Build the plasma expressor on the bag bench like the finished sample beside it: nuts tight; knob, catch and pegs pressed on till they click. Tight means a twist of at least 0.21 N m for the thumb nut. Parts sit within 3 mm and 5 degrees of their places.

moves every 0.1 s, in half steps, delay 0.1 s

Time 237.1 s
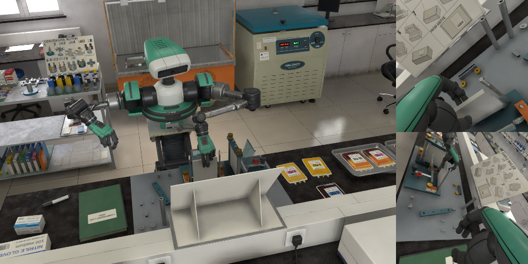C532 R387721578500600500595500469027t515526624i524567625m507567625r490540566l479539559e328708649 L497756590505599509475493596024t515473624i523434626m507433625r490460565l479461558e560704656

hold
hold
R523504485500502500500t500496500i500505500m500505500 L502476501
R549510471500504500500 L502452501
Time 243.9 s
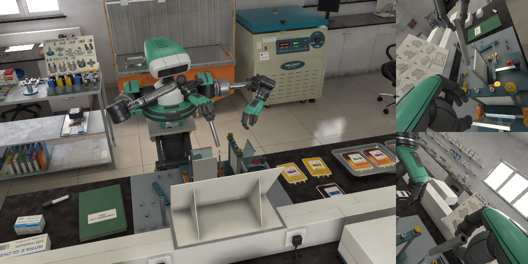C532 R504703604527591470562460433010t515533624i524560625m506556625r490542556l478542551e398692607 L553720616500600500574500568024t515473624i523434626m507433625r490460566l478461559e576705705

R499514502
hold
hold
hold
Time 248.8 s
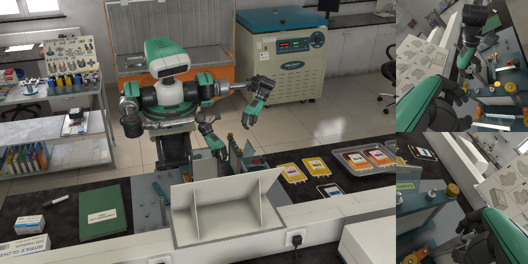C532 R515754593503600495568494427027t514525624i524567625m506567625r490542559l478541553e411712606 L553720616500600500574500568024t515473624i523434626m507433625r490460566l478461559e576706705

Rl500500503
Rr500499505l500500502
Rr500500502
Rl501499502
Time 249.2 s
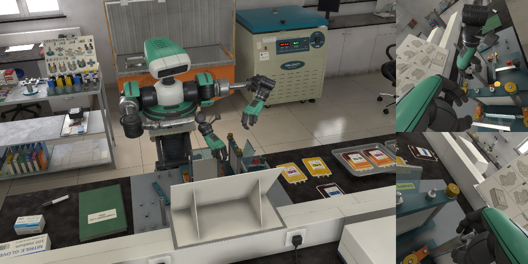C532 R515754593503600495568495427028t515525624i524568625m506568625r490540565l478540558e411712606 L553720616500600500574500568024t515473624i523434626m507433625r490460566l478461559e576706705

Rr500500501
hold
R499482502
R499462502t500498500i500502500m500503500
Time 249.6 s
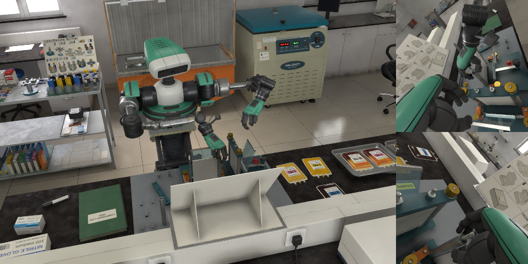C532 R515754593503600495568495427028t515525624i524568625m506568625r490540566l479539560e411712606 L553720616500600500574500568024t515473624i523434626m507433625r490460566l478461559e576706705

R496446495500502500500t500497500i500504500m500504500
R490444488t500497500e498468499
R475448471502506501500
R455456452502510501500
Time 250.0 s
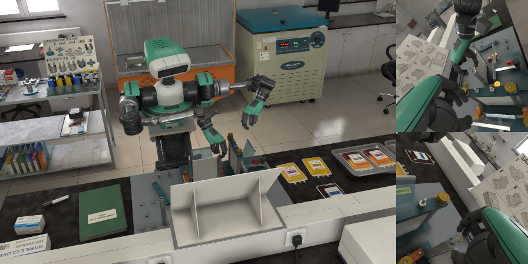C532 R513744592502600495567495426034t515522624i524572625m507572625r490540566l479539560e411707606 L553720616500600500574500568024t515473624i523434626m507433625r490460566l478461559e576706705

R433470429502516501500
R419480417502518501500
R410490408502520501500
R408496407502520501500e434498497
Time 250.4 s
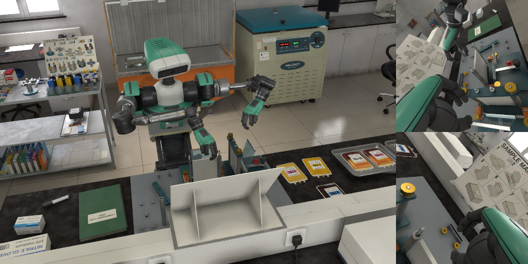C532 R500739578501600496559496419035t515522624i524572625m507572625r490540566l479539560e402705605 L553720616500600500574500568024t515473624i523434626m507433625r490460566l478461559e576706705

R409500406502522501500e436498501
R409500406502522501500e444500503
R407502406502522501500e451504504
R408502407502522501500e457504505
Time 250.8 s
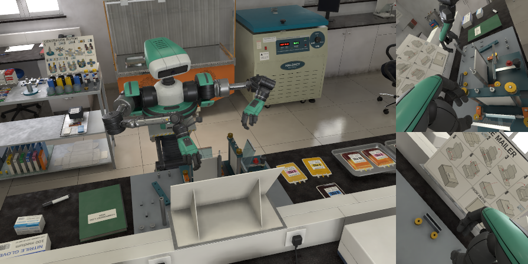C532 R482739559501600498546497411035t515522624i524572625m507572625r490540566l479539560e389705605 L553720616500600500574500568024t515473624i523434626m507433625r490460566l478461559e576706705

R408504407502522501500e463504506
R408506407502522501500e470504505
R411512411502520501500e475506505
R417520416500518500500e483510502
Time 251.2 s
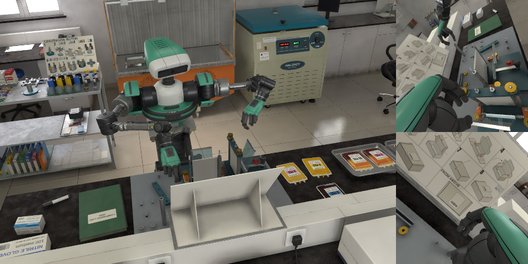C532 R463740540500600499532499405035t515522624i524572625m507572625r490540566l479539560e382706606 L553720616500600500574500568024t515473624i523434626m507433625r490460566l478461559e576706705

R433530429500514500500e490512502
R447538445500512500500
R469540468500508500500
R485536485
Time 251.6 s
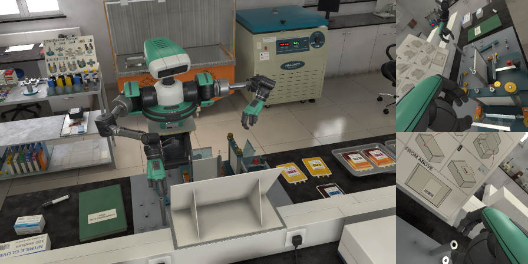C532 R450746527500600500523500403035t515522624i524572625m507572625r490540566l479539560e380708606 L552720616500600500574500568024t515473624i523434626m507433625r490460566l478461559e576706705

R496524498
R500510500
R502502501
hold
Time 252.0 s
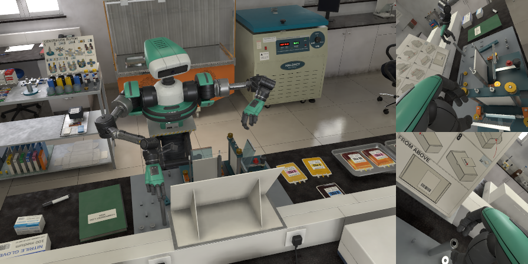C532 R449750526500600500522500403035t515522624i524572625m507572625r490540566l479539560e379711606 L553720616500600500574500568024t515473624i523434626m507433625r490460566l478461559e576706705

hold
R500514500500502500500
R501528503
R501534503
R500528500
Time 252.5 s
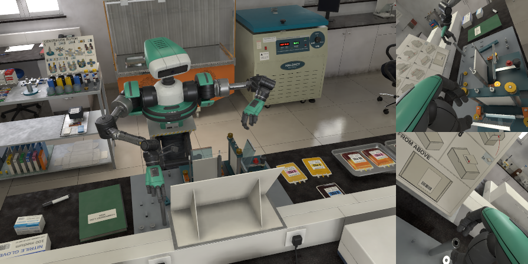C532 R450753527500600500522500402035t515522624i524572625m507572625r490540566l479539560e379712606 L553720616500600500574500568024t515473624i523434626m507433625r490460566l478461559e576706705

R500526500
R502524501t500503500i500499500m500497500
Rt500505500i500497500m500495500
R500504500t500505500
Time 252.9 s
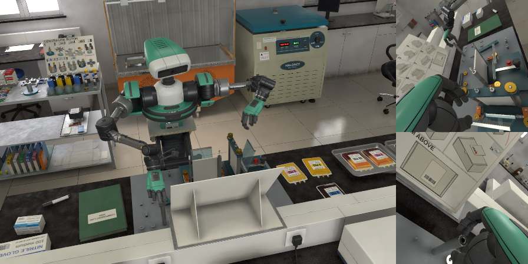C532 R450759527500600500521500402034t515522624i524572625m506571625r490540566l479539560e379714606 L553720616500600500574500568024t515473624i523434626m507433625r490460566l478461559e576706705

Rt500504500i500497500m500495500
Rt500504500i500497500m500495500
Rt500504500i500497500m500495500
Rt500504500i500497500m500495500
